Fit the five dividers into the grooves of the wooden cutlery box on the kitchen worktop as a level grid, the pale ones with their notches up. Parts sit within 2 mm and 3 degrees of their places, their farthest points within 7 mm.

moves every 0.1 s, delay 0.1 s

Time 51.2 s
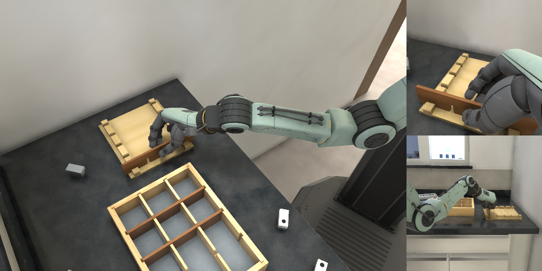C552 R474695390454585475443493582016t519539649i531574650m508574649r487549579e604667390

Rm500496500
Rt500504500i500496500m500496500
Rt500504500i500496500m500496500
Rt500504500i500496500m500496500
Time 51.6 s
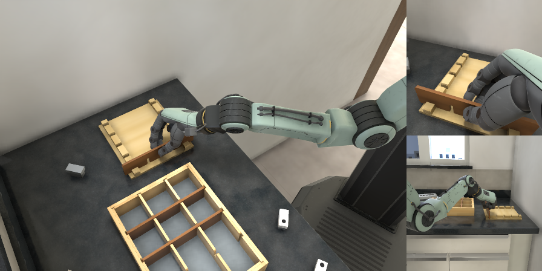C552 R474695390454585475443493582006t520544649i531568650m508569650r487549579e604667390

Rt500499500i500501500m500495500
Rt500501500i500499500m500499500
Rt501509497i499496498m500498498r500500499
Rt501518494i498492497m499495496r500500496
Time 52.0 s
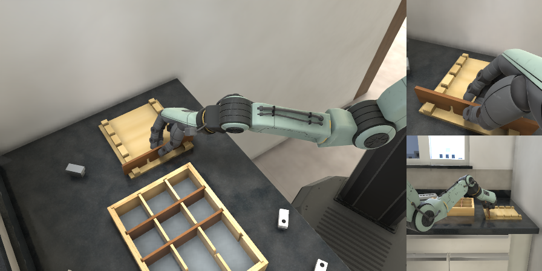C552 R474695391454585475443493582004t520544649i531567650m508566650r487549579e604667390

R500499500t502522492i498490497m499491496
R500492500t502520493i498490497r500500496
R500484500r500500497
R500476500r500500497
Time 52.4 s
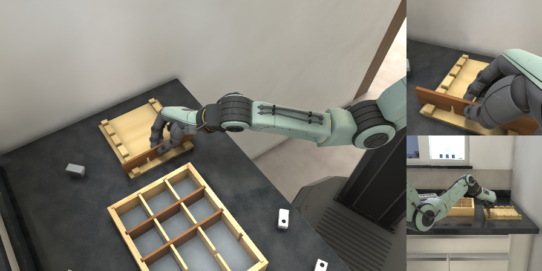C552 R474693391454585475443493582001t519546648i531566650m508566649r487549574e604667390

R500469499r500501497
R502466493
R506468485r500501497
R511478472
